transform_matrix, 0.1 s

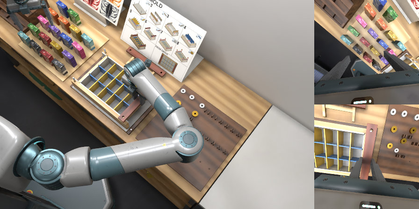R 521 -281 138, 0 0 -100, -21 -98 0, 31. L 599 306 223, 0 0 -100, 64 -76 0, 128. Camera 45 -619 1379, 36 19 -91, 47 -88 0
right matrix: 0.979 -0.206 0.001 0.521 -0.206 -0.979 -0.002 -0.281 0.001 0.002 -1.000 0.138; gripper: 0.031
left matrix: 0.764 0.645 -0.005 0.599 0.645 -0.764 -0.003 0.306 -0.006 -0.001 -1.000 0.223; gripper: 0.128

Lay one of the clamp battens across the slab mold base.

right matrix: 0.978 -0.209 -0.001 0.521 -0.209 -0.978 -0.002 -0.281 -0.001 0.002 -1.000 0.137; gripper: 0.021
left matrix: 0.764 0.645 -0.005 0.599 0.645 -0.764 -0.003 0.306 -0.005 -0.001 -1.000 0.223
